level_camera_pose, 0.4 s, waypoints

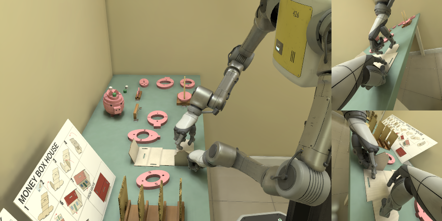R 69 820 1205, -4 100 -3, -72 -5 -69, 23, tips 15 24 122, 17 78 123, 7 47 79, -11 43 70. L 117 853 1071, -3 98 19, 63 17 -76, 0, tips 27 -86 101, 33 -125 128, 6 -44 69, -11 -40 63. Base. Camera 1606, -1 47 88, 100 2 0
R517705551496600497428495431023t500500500i500500500m500500500r500500500 L529713518497598519563517424000t500500500i500500500m500500500r500500500 B500500500

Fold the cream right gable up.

R518704568487597480445476420024i500501500m500500501r500500501 L529715518498599516563514424000t500500501i497511505m500501498r500500501
